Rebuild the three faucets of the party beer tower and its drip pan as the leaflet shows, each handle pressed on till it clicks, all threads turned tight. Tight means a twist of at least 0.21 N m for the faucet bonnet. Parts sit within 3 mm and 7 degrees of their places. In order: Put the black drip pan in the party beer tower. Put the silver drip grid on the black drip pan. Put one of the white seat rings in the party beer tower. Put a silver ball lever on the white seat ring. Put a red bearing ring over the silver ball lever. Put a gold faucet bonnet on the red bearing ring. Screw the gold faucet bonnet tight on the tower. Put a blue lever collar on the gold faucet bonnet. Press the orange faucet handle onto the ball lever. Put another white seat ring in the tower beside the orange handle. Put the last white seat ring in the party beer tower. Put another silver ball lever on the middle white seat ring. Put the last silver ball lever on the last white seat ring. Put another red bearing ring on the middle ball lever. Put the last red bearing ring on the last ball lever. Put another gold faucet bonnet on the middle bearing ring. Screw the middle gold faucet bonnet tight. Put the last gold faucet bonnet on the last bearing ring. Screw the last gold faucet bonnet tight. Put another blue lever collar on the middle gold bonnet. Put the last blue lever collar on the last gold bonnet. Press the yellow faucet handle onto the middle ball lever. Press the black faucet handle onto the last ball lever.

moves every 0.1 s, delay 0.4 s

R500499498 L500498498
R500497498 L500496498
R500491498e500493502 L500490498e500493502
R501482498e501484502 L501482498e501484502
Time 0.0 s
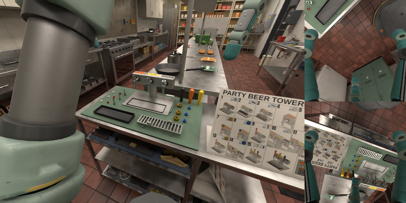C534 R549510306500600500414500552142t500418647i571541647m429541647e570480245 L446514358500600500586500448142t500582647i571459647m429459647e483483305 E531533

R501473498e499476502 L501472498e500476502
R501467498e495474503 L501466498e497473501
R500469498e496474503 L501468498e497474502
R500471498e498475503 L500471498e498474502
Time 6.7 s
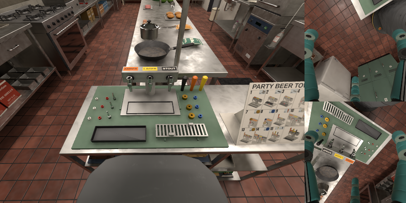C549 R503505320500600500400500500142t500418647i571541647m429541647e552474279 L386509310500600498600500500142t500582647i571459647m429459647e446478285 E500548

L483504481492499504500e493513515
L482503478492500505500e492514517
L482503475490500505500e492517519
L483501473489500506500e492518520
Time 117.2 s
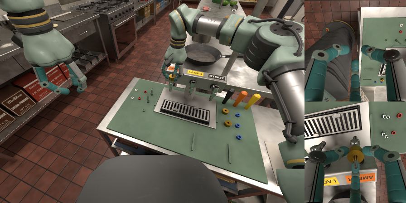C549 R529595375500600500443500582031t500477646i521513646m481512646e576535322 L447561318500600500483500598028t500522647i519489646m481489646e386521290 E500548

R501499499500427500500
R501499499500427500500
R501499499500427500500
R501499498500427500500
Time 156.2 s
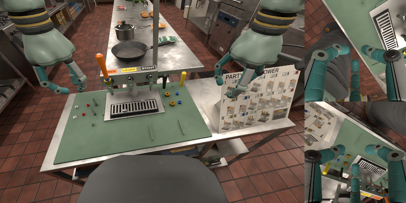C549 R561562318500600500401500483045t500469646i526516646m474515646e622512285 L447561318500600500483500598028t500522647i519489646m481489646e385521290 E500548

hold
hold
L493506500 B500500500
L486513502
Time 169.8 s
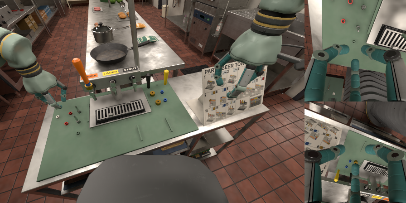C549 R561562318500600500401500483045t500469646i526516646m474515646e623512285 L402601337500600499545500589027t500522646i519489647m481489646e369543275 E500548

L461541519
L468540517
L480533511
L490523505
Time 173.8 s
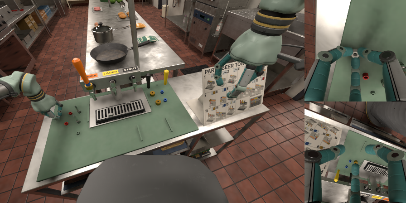C549 R561562318500600500401500483045t500469646i526516646m474515646e623512285 L374641348500600500539500592011t500514645i512493646m488494645e371560280 E500548

L539447479499501500500
L543449481
L546450483e502480501
L548452486500501500500e505478506
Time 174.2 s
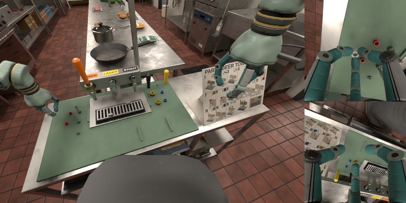C549 R561562318500600500401500483045t500469646i526516646m474515646e623512285 L378626345500600501540500592011t500514645i512493646m488494646e369554275 E500548

L551454489
L552456491
L555458495499501499500
L556460499
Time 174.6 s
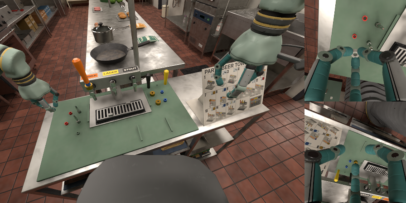C549 R561562318500600500401500483045t500469646i526516646m474515646e623512285 L392609339499600500540500591011t500514645i512493646m488494646e367547272 E500548

L558464504
L559467508500501500500
L560471512
L561474517500501500500
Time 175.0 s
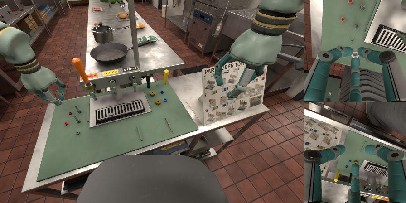C549 R561562318500600500401500483045t500469646i526516646m474515646e622512285 L409594336499600501541500591011t500514645i512493646m488494646e370540277 E500548

L561479522
L560483526500498500500
L558489530500494500500
L557493534500490499500
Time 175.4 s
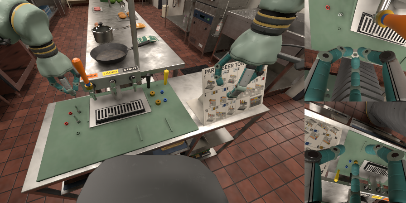C549 R561562318500600500401500483045t500469646i526516646m474515646e622512285 L429582338500600500542500591011t500514645i512493646m488494646e380532289 E500548

L555499538501487499500
L552503540501486500500
L549508543501487500500
L546513544501490500500
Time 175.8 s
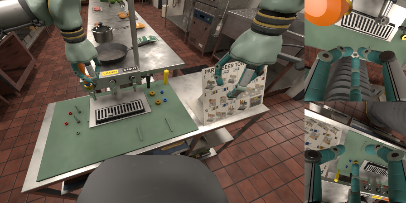C549 R561562318500600500401500483045t500469646i526516646m474515646e622512285 L449576347499600500540501591011t500514645i512493646m488494646e396527303 E500548

L539519542501494500500
L532524536i494505497m507503497
L519524524
L508521511
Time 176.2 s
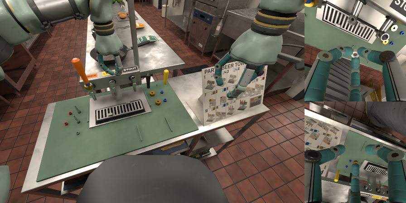C549 R561562318500600500401500483045t500469646i526516646m474515646e622512284 L468577361499600499526501597011t500514645i512493646m488494646e416527315 E500548

L500512503
hold
hold
hold
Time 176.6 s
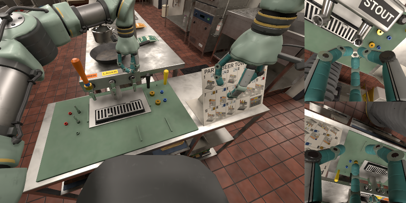C549 R561562318500600500401500483045t500469646i526516646m474515646e622512284 L480585374499600499521501598011t500514645i513494646m489494646e433532321 E500548

Li492504496
hold
hold
L498499498
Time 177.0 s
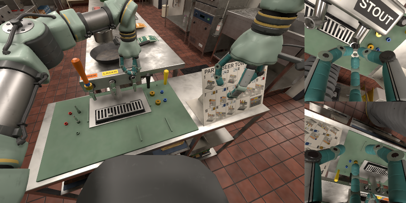C549 R561562318500600500401500483045t500469646i526516646m474515646e622512284 L480588375499600500521500598011t500514645i513494646m489493646e434534322 E500548

L497500497
hold
hold
hold
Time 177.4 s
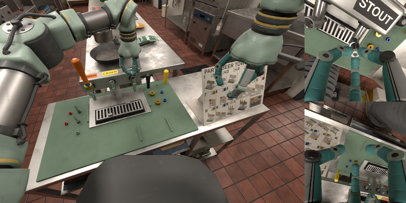C549 R561562318500600500401500483045t500469646i526516646m474515646e622512284 L480588375499600500521500598011t500514645i513494646m489493646e434534322 E500548

L499501499
L499503499
L499507499
L499509499
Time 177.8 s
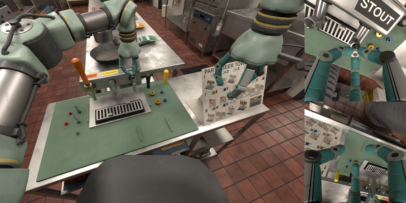C549 R561562318500600500401500483045t500469646i526516646m474515646e622512284 L480588375499600500521500598011t500514645i513494646m489493646e433534322 E500548

L498510498t500496499i492503496m506504497
L498508498
L499506498
L499503499
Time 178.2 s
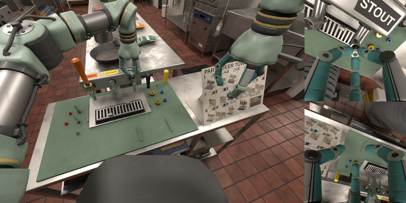C549 R561562318500600500401500483045t500469646i526516646m474515646e622512284 L480590375499600500521500598011t500514645i513494646m489493646e433535322 E500548

hold
L499500499
hold
hold
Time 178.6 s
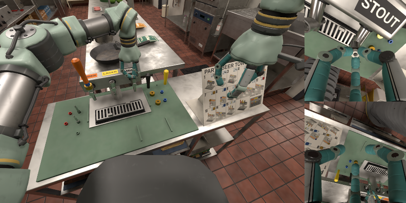C549 R561562318500600500401500483045t500469646i526516646m474515646e622512284 L480593375499600500521500598011t500514646i512493646m488494646e433537322 E500548

hold
Lt500497499i495503498m505503498
Lt500499499i498501499m502501499
Lt500501500i501500500m499500500
Lt500502500i502499500m498499500
Lt500503500i503498500m497498500
Lt500504500i503498500m497498500
Lm497498500
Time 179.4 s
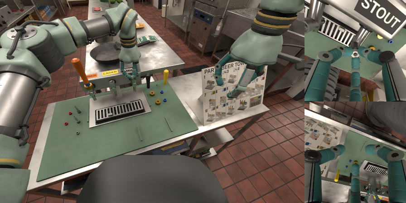C549 R561562318500600500401500483045t500469646i526516646m474515646e622512284 L480594375499600500521500598012t500514646i512493646m488494646e433537322 E500548

Lt500503500i502499500m498498500
Li502499500m498498500
hold
hold
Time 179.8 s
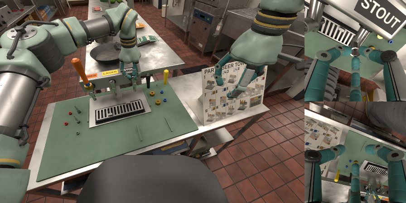C549 R561562318500600500401500483045t500469646i526516646m474515646e622512284 L480594375499600500521500598018t500518646i515492646m485493646e433537322 E500548

hold
L498490497
L495481493
L486472481
L475469467
L465470457
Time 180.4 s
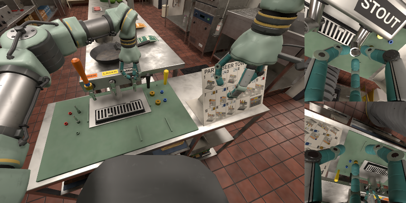C549 R561562318500600500401500483045t500469646i526516646m474515646e622512284 L480594375499600500521500598024t500520646i518490646m482490646e433537322 E500548

L459474453
L455480453
L453486454
L450491456
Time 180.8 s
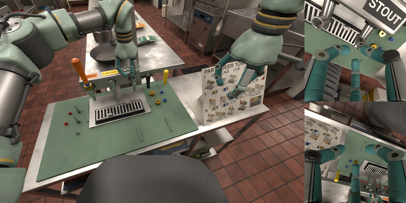C549 R561562318500600500401500483045t500469646i526516646m474515646e622512284 L476586370499600500521500598024t500520646i518490646m482490646e426532320 E500548

L449496458
L446502461
L445509465
L444516470
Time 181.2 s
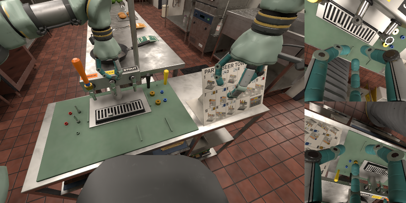C549 R561562318500600500401500483045t500469646i526516646m474515646e622512284 L462579355500600501521499598024t500520646i518490646m482490646e407528311 E500548

L445523476
L446530483
L448536489
L452542496
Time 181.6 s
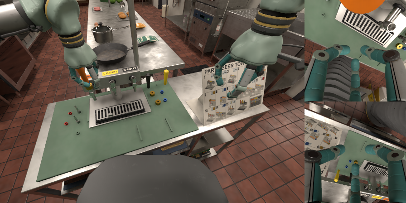C549 R561562318500600500401500483045t500469646i526516646m474515646e622512284 L444579342500600501521499598024t500520646i518490646m482490646e389529298 E500548

L456546501
L460549506500500500500
L464551510
L471551512
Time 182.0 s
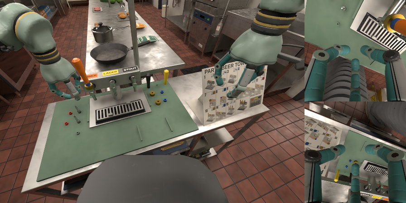C549 R561562318500600500401500483045t500469646i526516646m474515646e622512285 L425589335500600500521500598025t500520646i518490646m482490646e376537285 E500548

L478548512
L487538509
L494526504
L499513501
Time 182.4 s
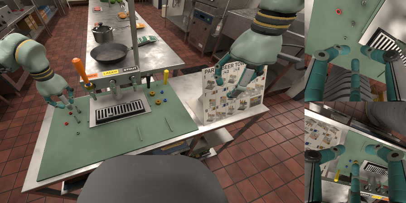C549 R561562318500600500401500483045t500469646i526516646m474515646e622512285 L411606337500600500521500598025t500520646i518490646m482490646e371545279 E500548

hold
hold
hold
hold
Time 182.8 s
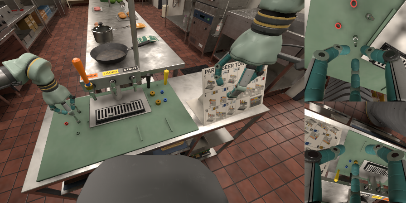C549 R561562318500600500401500483045t500469646i526516646m474515646e623512285 L405621340500600500521500598025t500520646i518490646m482490646e371552279 E500548

hold
hold
L502498499
L503498499
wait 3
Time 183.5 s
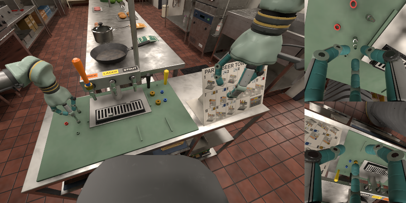C549 R561562318500600500401500483045t500469646i526516646m474515646e622512285 L405622341500600500521500598025t500520646i518490646m482490646e371552280 E500548

L500503499
L500508498
L500516498
L500521498
L500522499
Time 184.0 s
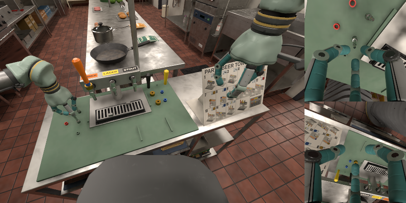C549 R561562318500600500401500483045t500469646i526516646m474515646e622512285 L405622341500600500521500598025t500520646i518490646m482490646e371552280 E500548

L500521499
L501515499
L501510499
hold
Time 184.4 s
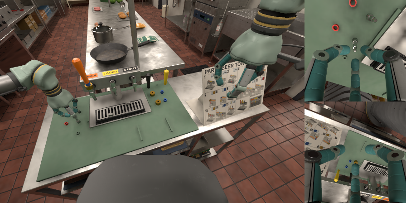C549 R561562318500600500401500483045t500469646i526516646m474515646e622512285 L405627340500600500521500598025t500520646i518490646m482490646e371554280 E500548

hold
hold
L500498499500501500500t500496500i497501500m503501500
L500498499500502500500
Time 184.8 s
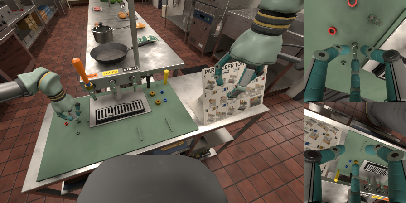C549 R561562318500600500401500483045t500469646i526516646m474515646e622512285 L405633340500600500521500598025t500520646i518490646m482490646e371557281 E500548

L500499499500503500500t500496500i497502500m503502500
L500499499500503500500t500496500i497502500m503502500
L501499499500503500500t500496500i497502500m503502500
L501498499500503500500t500496500i496502500m503502500
L501498499500503500500t500496500m504502500
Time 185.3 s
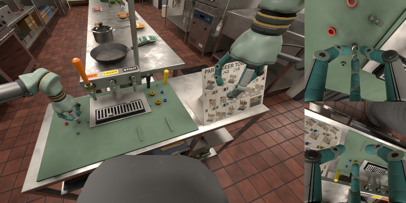C549 R561562318500600500401500483045t500469646i526516646m474515646e622512285 L405634340500600500522500598021t500518646i516491646m484491646e371557281 E500548

L501496499t500496500i496502500
L500489499t500496500i496502500m504502500
L502477498t500495500m504502500
L508460494t500499499i499501499m501501499
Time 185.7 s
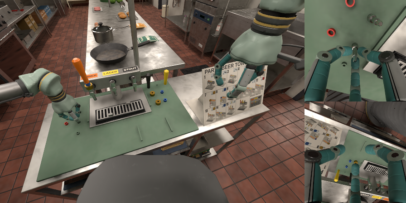C549 R561562318500600500401500483045t500469646i526516646m474515646e622512285 L405634340500600500525500597012t500513646i513493646m487493646e371557281 E500548

L516446490t500496498i495503497m505503497
L526438487500499500500t500493496i490506494m509505494
L533438486t500492495i489507493m511506493
L539439489m510506494
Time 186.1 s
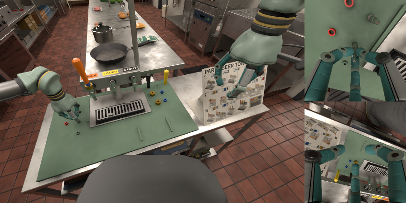C549 R561562318500600500401500483045t500469646i526516646m474515646e622512285 L405631340500600500527500596006t500510647i510494647m490494647e371556280 E500548

L542441493500499500500i490506494
L544442498500498500500
L545444503
L546447511499498500500
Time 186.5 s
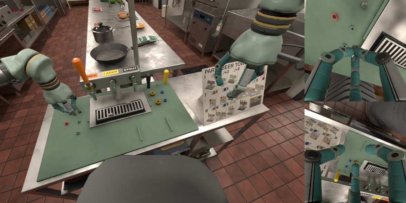C549 R561562318500600500401500483045t500469646i526516646m474515646e623512285 L412612337500600500526500597004t500509646i509494646m491495646e371549280 E500548

L547450519
L547456528
L546463537500499500500
L542473547
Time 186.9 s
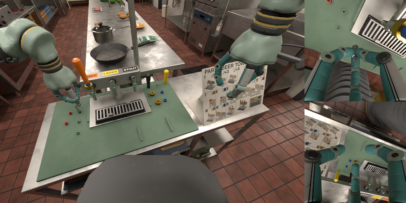C549 R561562318500600500401500483045t500469646i526516646m474515646e622512285 L427593336500600501524499597004t500509646i509495646m491495646e376539287 E500548

L538483553501498500500
L530499553
L522512547
L512520532
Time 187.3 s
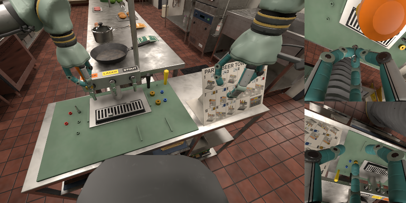C549 R561562318500600500401500483045t500469646i526516646m474515646e622512285 L443577345500600500523500597004t500509646i509495646m491495646e390529299 E500548

L505519516
L500513503
hold
hold
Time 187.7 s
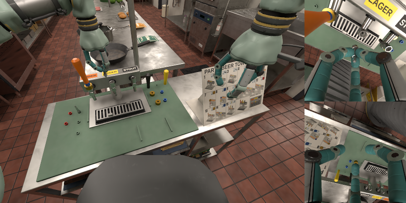C549 R561562318500600500401500483045t500469646i526516646m474515646e622512284 L454575363500600499521501598004t500509646i509495646m491495646e408526310 E500548

hold
hold
L500499500500499500500
hold
